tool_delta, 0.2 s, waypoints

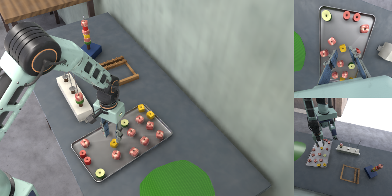R -130 965 702, 0 100 -1, -88 0 47, 44. Base. Camera 1042, 0 73 68, 100 -1 0

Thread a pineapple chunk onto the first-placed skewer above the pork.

R497498521500500499500 B500500500
